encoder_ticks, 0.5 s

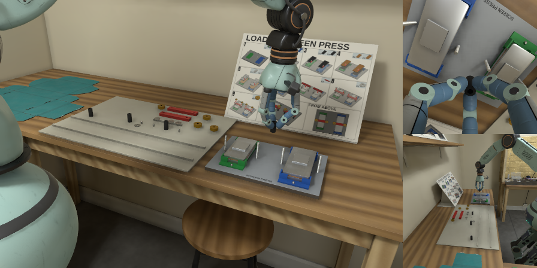R joints 37 43 81 7 51 -131, 460 -355 115, 1 1 -100, 1 100 1, 9, tips 0 -12 146, 11 6 147, -11 7 146. Torso joints 289. Base. Camera -289 -496 424, 83 37 -42, 42 -91 3
2471,2537,2968,2123,2623,560,9,0,-12,146,11,6,147,-11,7,146,289,0,0,2048

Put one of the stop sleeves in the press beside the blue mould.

2567,2653,2750,2125,2734,469,0,0,-6,144,2,3,142,-2,3,141,289,0,0,2048
